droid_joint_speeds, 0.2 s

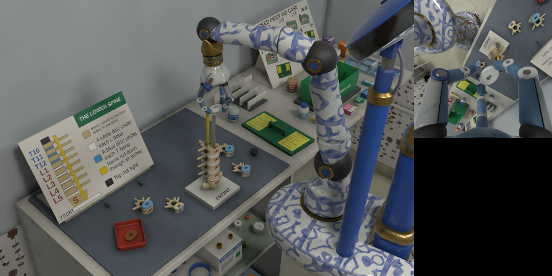R joints 1 9 7 85 1 94 17, 432 43 1176, -15 3 -99, 97 -20 -15, 43, tips 0 -23 144, 30 13 146, -30 13 146. Torso joints 521. Base. Camera -268 1214 2102, 43 -67 -61, -85 -53 -1

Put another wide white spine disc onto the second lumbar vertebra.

[-0.01, 0.01, 0.01, 0.06, 0.00, -0.07, 0.02, 0.80, 0.000, 0.000, 0.000, 0.000, 0.000, 0.000, 0.000, 0.000, 0.000, 0.000, 0.000, 0.000, 0.00]
